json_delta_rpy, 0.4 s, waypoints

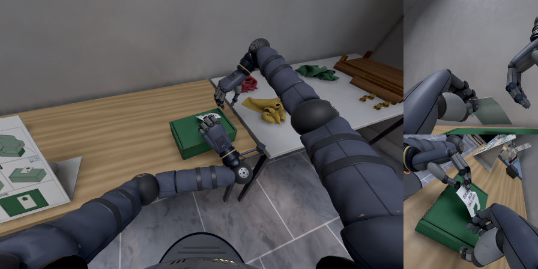R 638 -111 919, -1 0 -100, -37 93 0, 33, tips 15 23 124, 21 71 125, 4 71 125, -13 71 121, -27 73 110. L 537 -29 924, 92 35 -20, -4 -42 -91, 0, tips 16 -43 124, 22 -52 125, 4 -49 125, -12 -46 121, -28 -49 109. Base. Head 0 49. Camera 128 0 1302, 66 0 -75, 0 -100 0

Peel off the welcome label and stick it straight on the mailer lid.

{"right": {"position": {"x": 2.2, "y": 24.9, "z": -0.5}, "rotation": {"roll": 0.0, "pitch": -0.2, "yaw": 2.1}, "thumb": {"thumb_x": -0.1, "thumb_y": 0.1, "thumb_z": 0.0}, "index": {"index_x": 0.0, "index_y": 0.1, "index_z": 0.0}, "middle": {"middle_x": 0.1, "middle_y": -0.1, "middle_z": -0.5}, "ring": {"ring_x": 0.0, "ring_y": 0.1, "ring_z": 0.0}, "little": {"little_x": 0.1, "little_y": 0.0, "little_z": -0.1}}, "left": {"position": {"x": -0.6, "y": 20.4, "z": -0.2}, "rotation": {"roll": 0.0, "pitch": -0.1, "yaw": 2.2}, "thumb": {"thumb_x": 2.8, "thumb_y": -8.9, "thumb_z": -3.0}, "index": {"index_x": -1.0, "index_y": 6.7, "index_z": -2.8}, "middle": {"middle_x": 0.5, "middle_y": 3.0, "middle_z": -2.3}, "ring": {"ring_x": 0.0, "ring_y": 0.2, "ring_z": -0.1}, "little": {"little_x": 0.1, "little_y": 0.0, "little_z": 0.0}}, "base": {"forward": 1.4, "left": 0.0, "turn_left": -1.0}}
